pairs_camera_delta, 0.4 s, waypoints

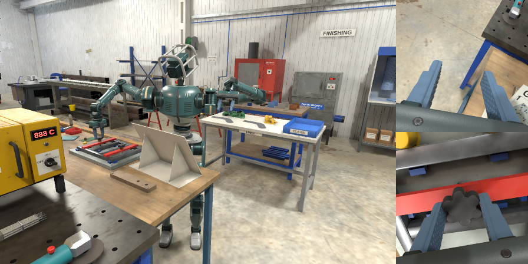R -694 35 1691, -2 96 28, 52 -23 82, 42. L 130 -108 1173, -24 74 -63, -97 -11 24, 49. Base. Camera 619, 2 -96 -28

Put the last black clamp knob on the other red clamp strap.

R: position x=+0 y=+3 z=+2 rotation rx=-0.7 ry=+52.0 rz=+14.2 grip=-10 | L: position x=-1 y=+0 z=+0 rotation rx=+0.0 ry=+0.0 rz=-0.1 | base forward=+0 left=+0 turn_left=+0.0
